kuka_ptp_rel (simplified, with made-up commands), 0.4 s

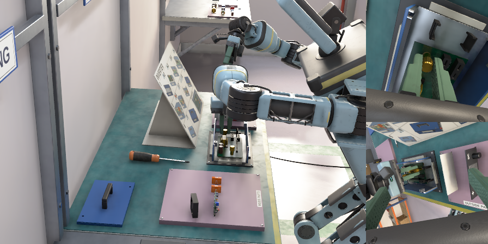R joints 65 70 -10 114 -65 80 42, 461 -304 178, 24 72 -65, 0 -67 -74, 110. L joints 125 5 -95 93 -86 86 4, 452 -47 34, 0 2 -100, -99 -12 0, 14. Torso joints 350. Base. Camera 482 1750 877, 6 -91 -41, -100 -8 3

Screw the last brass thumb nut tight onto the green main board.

L: PTP_REL {A1 -0.47, A2 -0.02, A3 0.49, A4 0.63, A5 -1.34, A6 0.59, A7 -47.36}
L: GRIP(0.3)
